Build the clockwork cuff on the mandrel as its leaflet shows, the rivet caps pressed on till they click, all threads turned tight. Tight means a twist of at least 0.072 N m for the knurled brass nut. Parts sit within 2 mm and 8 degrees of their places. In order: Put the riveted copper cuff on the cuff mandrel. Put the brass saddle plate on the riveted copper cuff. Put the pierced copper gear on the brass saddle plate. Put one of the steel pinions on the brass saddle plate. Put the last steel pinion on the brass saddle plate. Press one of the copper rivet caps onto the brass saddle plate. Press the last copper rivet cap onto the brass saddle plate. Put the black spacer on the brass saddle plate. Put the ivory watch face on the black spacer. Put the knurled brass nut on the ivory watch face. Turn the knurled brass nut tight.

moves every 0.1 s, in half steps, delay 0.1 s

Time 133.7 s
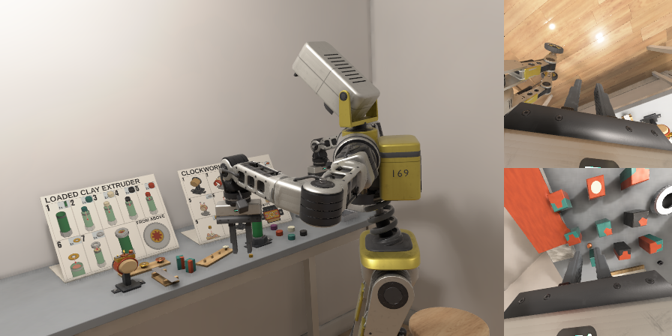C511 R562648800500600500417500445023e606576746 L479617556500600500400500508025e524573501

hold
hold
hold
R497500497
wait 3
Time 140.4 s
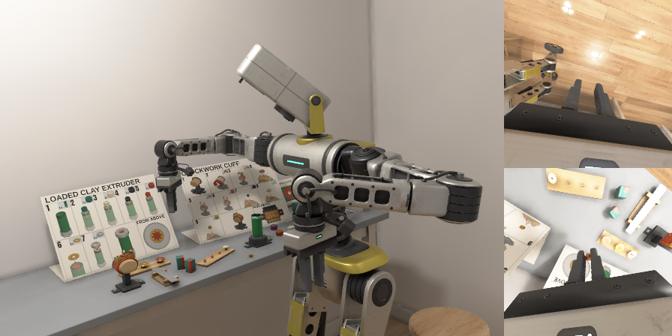C511 R416620670500600500480500402011e470572720 L518617497500600500424500435025e588573489

L498500500 B504500512
R502498504 L498500502
hold
hold
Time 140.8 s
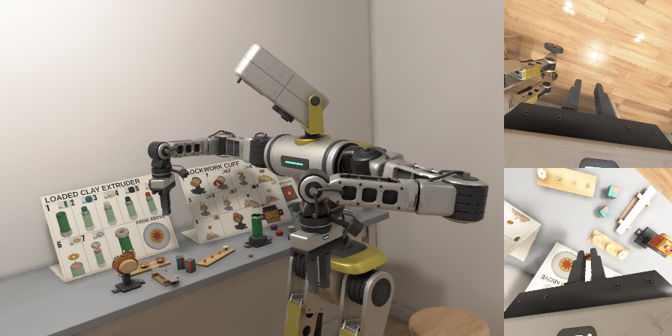C511 R413620666500600500483500401011e464572716 L520617495500600500427500432025e591573490

hold
R489502481500492500500
R476504461500482500500
R465506440500474500500
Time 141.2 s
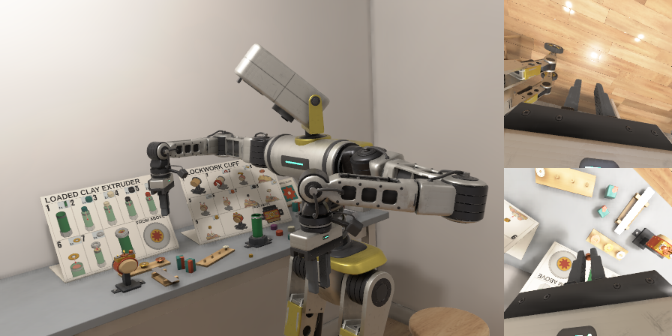C511 R411620663500600500488500401011e463572715 L520617495500600500426500432025e591573490

R456506425500468500500
R451506417500464500500
R451508415500462502500
R451508415500462502500
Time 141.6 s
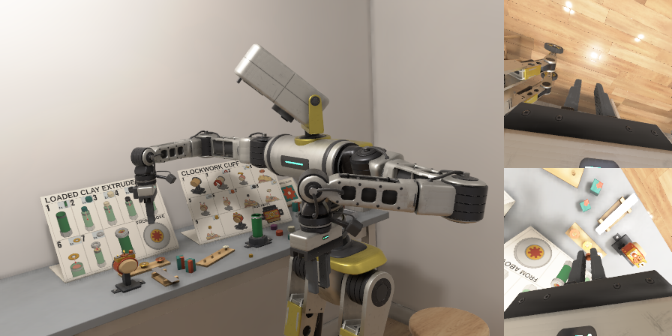C511 R403621649501600500509500400011e448569705 L520617495500600500426500432025e591573490

R449506415500464502500
R449508415500464502500e447486419
R451508415498462502500e453490419
R454504423498466502500
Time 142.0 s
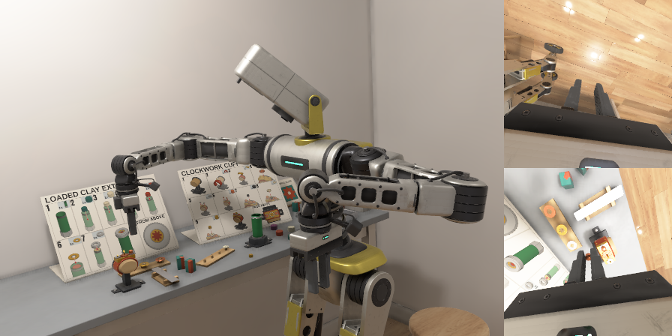C511 R390623628500600501540500408011e435567688 L520617495500600500426500432025e591573490

R462508436500472500500
R475514456500478500500
R485520475500484502500
R494522492500492502500
